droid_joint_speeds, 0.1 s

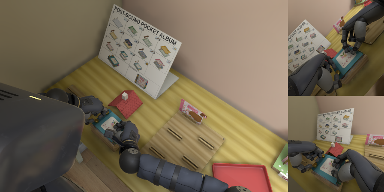R joints 47 24 -97 114 -9 -60 133, 405 102 89, 7 70 -71, 100 -9 1, 8, tips 15 35 124, 23 58 126, 6 58 125, -10 40 66, -21 39 60. L joints 5 50 -29 126 36 -62 17, 414 196 82, -1 0 -100, -86 50 0, 8, tips 17 -30 105, 18 -62 106, 6 -43 73, -10 -40 65, -21 -39 59. Torso joints 767. Base. Camera 61 -177 896, 54 26 -80, 45 -89 2

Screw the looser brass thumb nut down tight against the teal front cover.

[0.00, 0.00, 0.00, 0.00, 0.00, 0.00, 0.00, 0.88, 0.000, 0.000, 0.000, 0.000, 0.000, 0.000, 0.000, 0.000, 0.000, 0.000, 0.000, 0.000, 0.000, 0.000, 0.000, 0.00, 0.00, 0.00, 0.00, 0.00, 0.00, 0.00, 0.86, 0.005, 0.013, 0.008, -0.003, -0.028, 0.015, 0.000, 0.000, 0.010, 0.000, 0.000, 0.000, 0.002, -0.001, 0.010, 0.000, 0.000, 0.000, 0.00]
